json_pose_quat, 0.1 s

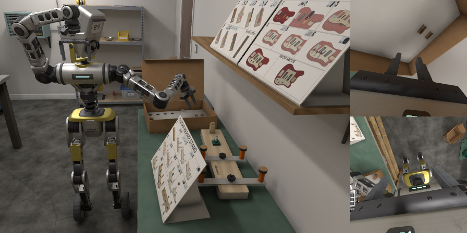R 278 21 512, 0 0 -100, 0 -100 0, 110. L -5 683 133, 11 44 -89, -49 81 33, 38. Base. Camera 1557 332 783, -90 13 -42, 13 99 4
{"right": {"position": [0.278, 0.021, 0.512], "rotation": [0.001, -1.000, 0.001, 0.000], "gripper": 0.110}, "left": {"position": [-0.005, 0.683, 0.133], "rotation": [0.111, -0.237, 0.944, 0.203], "gripper": 0.038}, "base": [0.000, 0.000, 0.000]}

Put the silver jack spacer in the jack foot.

{"right": {"position": [0.278, 0.022, 0.512]}, "left": {"position": [-0.034, 0.674, 0.130], "rotation": [0.057, -0.199, 0.966, 0.158]}}
